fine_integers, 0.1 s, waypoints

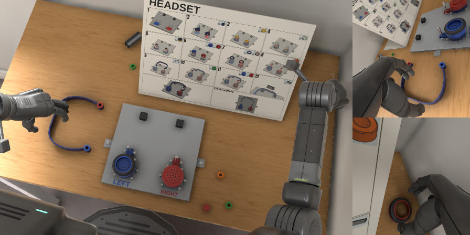R 577 -482 44, 0 0 -100, 71 -70 0, 66, tips 15 6 124, 24 87 126, 6 88 125, -10 41 66, -21 40 59. L 342 211 100, 0 0 -100, -64 77 -1, 62, tips 15 -8 125, 24 -85 125, 6 -85 126, -10 -40 66, -22 -39 59. Base. Camera 55 -177 1083, 35 7 -93, 21 -98 1
57692,-48191,4416,-28953,-12127,-9,6649,1514,596,12423,2350,8729,12581,622,8763,12532,-956,4052,6600,-2122,3955,5925,34202,21090,9965,-10661,29529,-75,6199,1526,-822,12468,2408,-8524,12545,611,-8518,12562,-966,-4007,6604,-2154,-3934,5933,0,0,0

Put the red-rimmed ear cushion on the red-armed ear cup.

57666,-48205,4113,-28938,-12146,-14,6650,1507,541,12420,2345,8663,12566,617,8800,12543,-963,3972,6545,-2103,3953,5928,34141,21068,9996,-10658,29520,-83,6249,1536,-741,12468,2406,-8574,12544,608,-8536,12565,-968,-4001,6564,-2136,-3937,5939,14,3,1
